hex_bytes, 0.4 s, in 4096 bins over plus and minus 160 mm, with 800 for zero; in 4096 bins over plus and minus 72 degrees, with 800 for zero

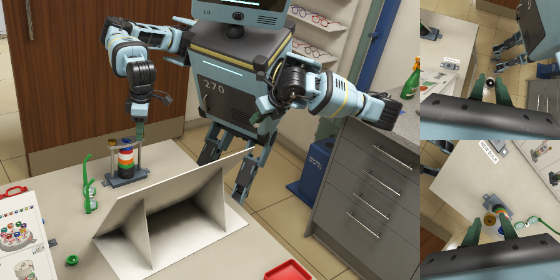R -141 721 1122, 1 100 1, 6 1 -100, 40. L 226 646 1148, -30 85 43, 82 -1 58, 23. Base. Camera 888, 6 54 84, 99 -12 0

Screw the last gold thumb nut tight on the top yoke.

8047F98008047FA248A29800800800800800800DFD800800800
